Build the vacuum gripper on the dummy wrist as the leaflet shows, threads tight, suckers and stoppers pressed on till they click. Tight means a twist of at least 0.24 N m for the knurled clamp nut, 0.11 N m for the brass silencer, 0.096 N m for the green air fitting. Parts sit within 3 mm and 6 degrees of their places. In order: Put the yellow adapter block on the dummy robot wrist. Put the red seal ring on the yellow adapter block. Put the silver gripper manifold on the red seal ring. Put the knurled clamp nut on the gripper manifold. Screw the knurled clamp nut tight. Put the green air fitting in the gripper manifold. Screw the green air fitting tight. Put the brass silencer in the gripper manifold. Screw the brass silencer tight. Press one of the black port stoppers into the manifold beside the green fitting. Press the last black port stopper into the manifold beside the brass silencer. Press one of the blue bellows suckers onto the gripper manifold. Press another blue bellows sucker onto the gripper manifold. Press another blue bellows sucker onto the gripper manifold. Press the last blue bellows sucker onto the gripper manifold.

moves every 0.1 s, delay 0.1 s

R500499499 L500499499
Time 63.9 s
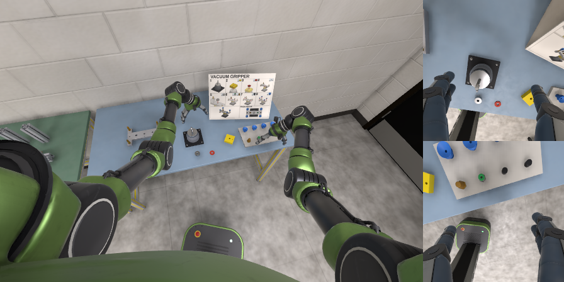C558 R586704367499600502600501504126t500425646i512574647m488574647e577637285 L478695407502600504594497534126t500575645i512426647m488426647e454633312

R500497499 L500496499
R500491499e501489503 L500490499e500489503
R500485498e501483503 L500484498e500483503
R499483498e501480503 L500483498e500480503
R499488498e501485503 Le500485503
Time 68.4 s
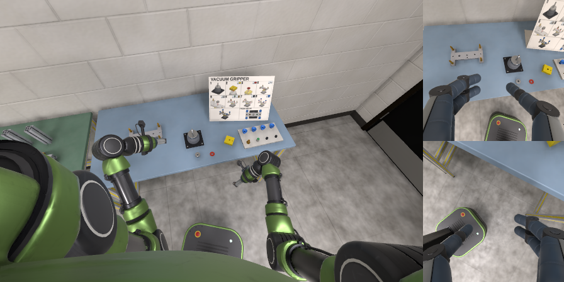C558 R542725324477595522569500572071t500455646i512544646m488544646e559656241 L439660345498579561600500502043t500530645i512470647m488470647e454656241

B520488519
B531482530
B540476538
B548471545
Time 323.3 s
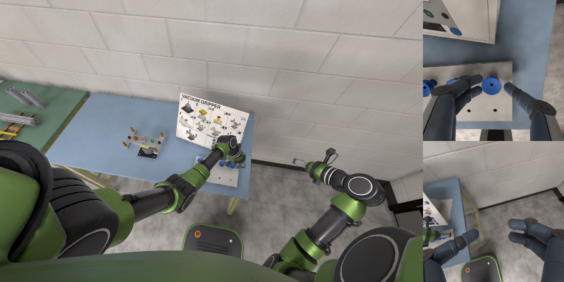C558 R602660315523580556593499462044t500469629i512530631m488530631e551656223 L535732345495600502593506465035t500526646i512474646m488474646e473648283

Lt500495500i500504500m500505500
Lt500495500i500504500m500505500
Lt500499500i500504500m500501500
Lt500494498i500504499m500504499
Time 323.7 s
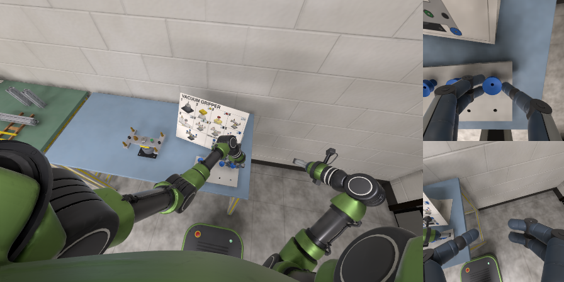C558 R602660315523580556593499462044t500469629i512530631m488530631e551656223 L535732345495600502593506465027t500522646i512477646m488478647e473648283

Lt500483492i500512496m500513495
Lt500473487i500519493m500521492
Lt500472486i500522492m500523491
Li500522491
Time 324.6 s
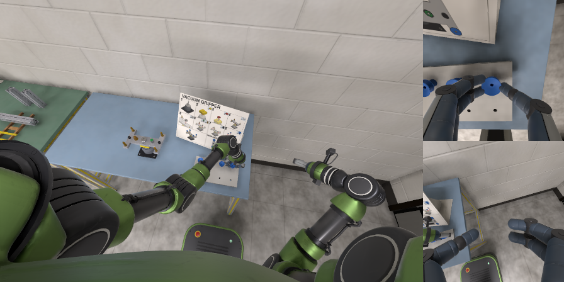C558 R602660315523580556593499462044t500469629i512530631m488530631e551656223 L535732345495600502593506465022t500518644i512478646m488479646e473648283

L486466505500495500500
L473464510500490500500
L457467515499486500500
L445471519499484500500
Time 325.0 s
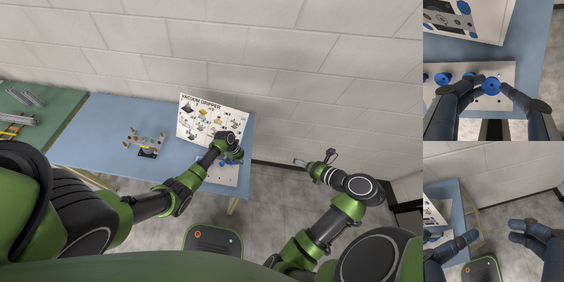C558 R602660315523580556593499462044t500469629i512530631m488530631e551656223 L530722347495600502595505471022t500518644i512478646m488479646e470649281

L436477521499483500500
L433480521500483501500
L431483520500483501500
L431484519500483501500
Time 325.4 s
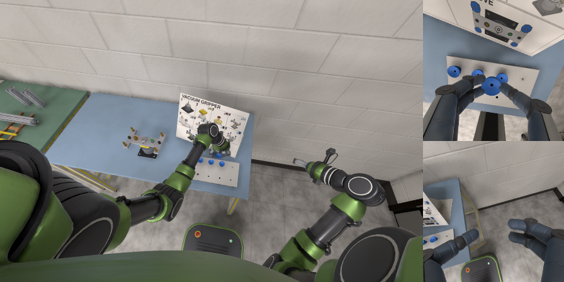C558 R602660315523580556593499462044t500469629i512530631m488530631e551656223 L514715353495600500599505486022t500518644i512478646m488479646e462652277

L430484518500483501500
L430484517500483501500
L430484516500483501500
L430484515500483501500
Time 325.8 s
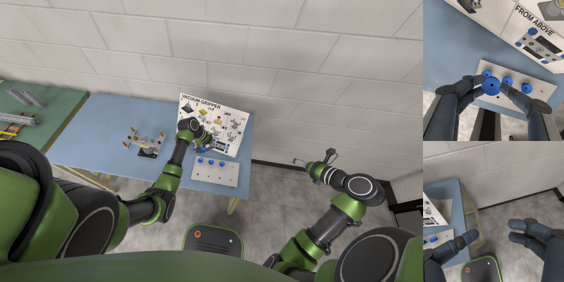C558 R602660315523580556593499462044t500469629i512530631m488530631e551656223 L489710360495600499600505508022t500518644i512478646m488479646e456653275

L430484514500483501500
L429484514500483501500
L429483513500483501500
L429483512501483501500
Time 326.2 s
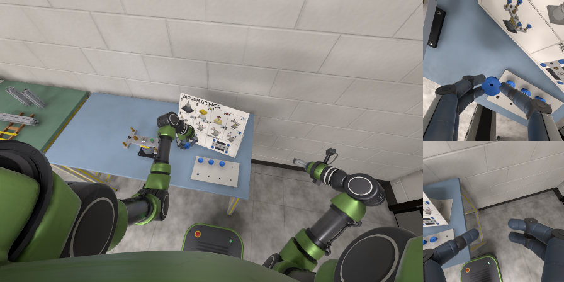C558 R602660315523580556593499462044t500469629i512530631m488530631e551656223 L467705365495600498596505526022t500518644i512478646m488479646e451653275

L429482511501483501500t500476489i500523490m500524490
L429483510500483501500
L429483509500483501500
L429484507500484501500
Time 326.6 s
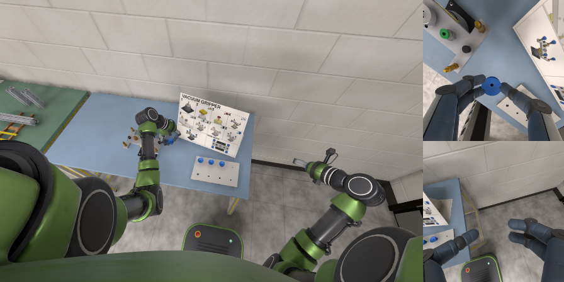C558 R602660315523580556593499462044t500469629i512530631m488530631e551656223 L444699369495600497590505544022t500518644i512479646m488479646e446653278

L429486506500483501500
L428487504500483501500
L427489502500483501500
L427490500500483501500
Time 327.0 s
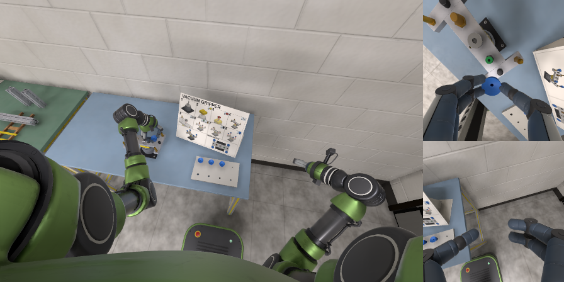C558 R602660315523580556593499462044t500469629i512530631m488530631e551656223 L422695371496600496580506560022t500518644i512479646m488479646e440651282

L427492498501483500500
L428492497501483500500
L428492496501482500500
L431493496500482501500
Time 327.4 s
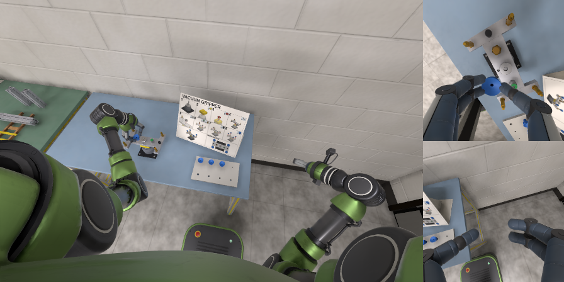C558 R602660315523580556593499462044t500469629i512530631m488530631e551656223 L399693371497600496568505574022t500518644i512479646m488479646e431648285

L442497496500483501500
L455501497500486501500
L473508498
L487512498
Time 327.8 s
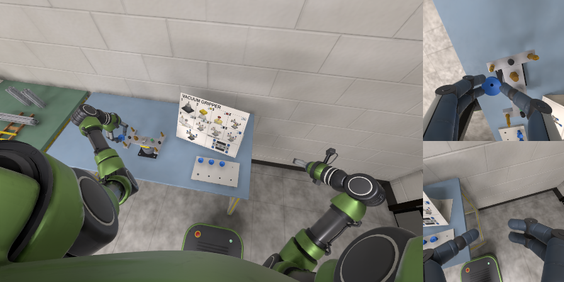C558 R602660315523580556593499462044t500469629i512530631m488530631e552656223 L381692371498600495553505584022t500518644i512479646m488479646e423644288

L496511498
hold
hold
hold
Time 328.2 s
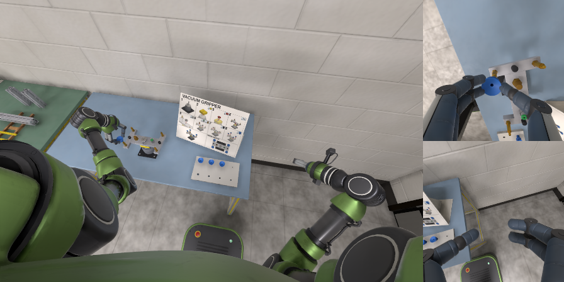C558 R602660315523580556593499462044t500469629i512530631m488530631e551656223 L378696370497600495552506585022t500518644i512479646m488479646e422644289

L501499499501499500500
hold
hold
L501499499500500500500
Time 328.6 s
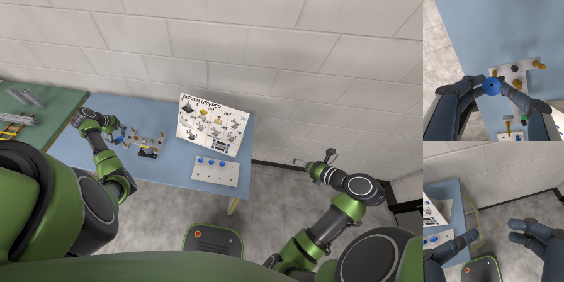C558 R602660315523580556593499462044t500469629i512530631m488530631e552656223 L378696370497600496551505586022t500518644i512479646m488479646e422644288

L501500500500500501500t500476490
L501503500500500502500
L501504501
L501506500
L501506499500500501500
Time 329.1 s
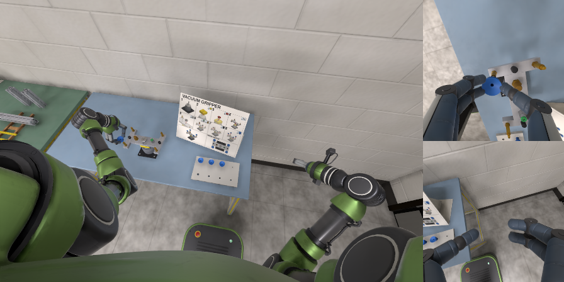C558 R602660315523580556593499462044t500469629i512530631m488530631e552656223 L378696371496600496551506586022t500519644i512479646m488480646e422644288

L500507499
L500506499
hold
L501502499
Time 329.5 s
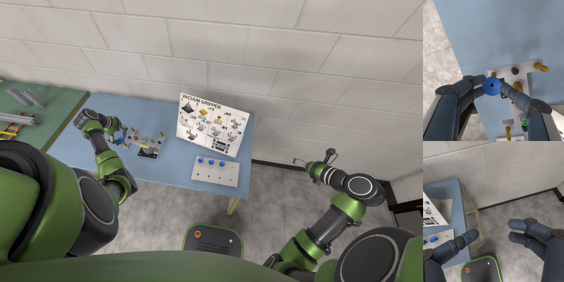C558 R602660315523580556593499462044t500469629i512530631m488530631e551656223 L378699371495600495551506586022t500519644i512479645m488480646e423644288

hold
hold
hold
hold
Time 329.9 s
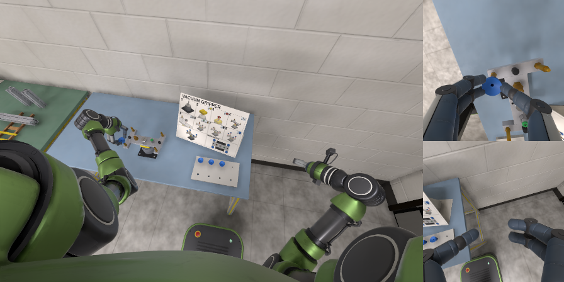C558 R602660315523580556593499462044t500469629i512530631m488530631e551656223 L378700371495600495551506586022t500519644i512479645m488480646e423644288

hold
L500500498
L500502498
L501504497
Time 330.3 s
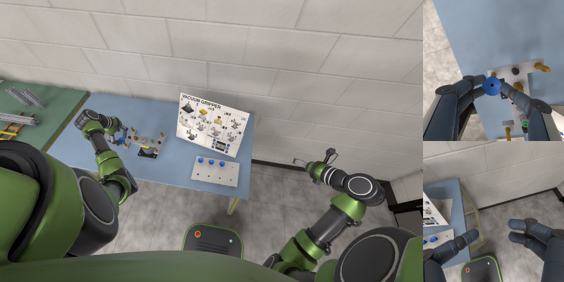C558 R602660315523580556593499462044t500469629i512530631m488530631e551656223 L378700371495600495551506586022t500519644i512479645m488480646e423644288

L501505498
L501506498
L501507498
L501508498
